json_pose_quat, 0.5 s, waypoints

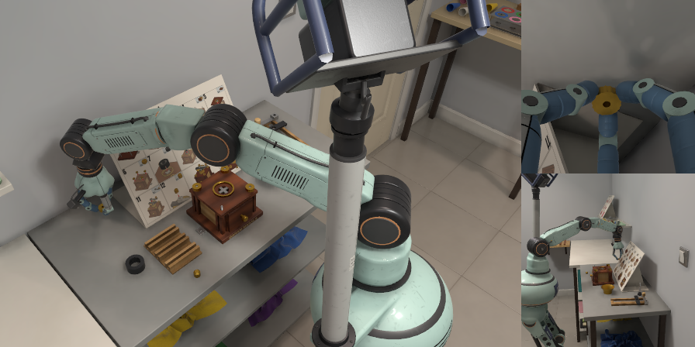R 600 350 95, 9 -3 -100, 100 -4 9, 19, tips 0 -18 146, 14 8 146, -16 9 146. Base. Camera -315 669 1049, 51 -52 -68, -70 -72 2
{"arm": {"position": [0.600, 0.350, 0.095], "rotation": [0.041, 0.722, 0.691, 0.021], "gripper": 0.019, "thumb": [0.000, -0.018, 0.146], "index": [0.014, 0.008, 0.146], "middle": [-0.016, 0.009, 0.146]}, "base": [0.000, 0.000, 0.000]}

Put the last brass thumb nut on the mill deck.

{"arm": {"position": [0.550, 0.302, 0.158], "rotation": [0.019, 0.386, 0.922, -0.006], "gripper": 0.005, "thumb": [0.000, -0.008, 0.142], "index": [0.001, 0.001, 0.139], "middle": [-0.002, 0.002, 0.139]}}
